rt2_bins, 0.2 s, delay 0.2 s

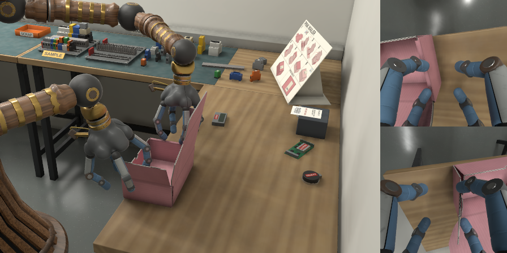R 725 -193 981, 24 17 -96, 73 62 30, 96, tips 0 -54 179, 53 -8 178, 3 61 180, -55 0 179. L 771 137 945, -1 -16 -99, -61 79 -13, 73, tips 0 43 179, 48 -4 180, 3 -49 180, -44 1 179. Base. Camera 1183 -1113 1707, -25 84 -49, 95 30 2

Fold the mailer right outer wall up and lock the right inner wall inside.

0 128 129 127 129 130 128 140 128 128 128 126 121 128 129 132 128 128 128 128 128 128 128 128 128 128 158 128 128 128 127 129 127 127 130 128 128 128 128 128 128 128
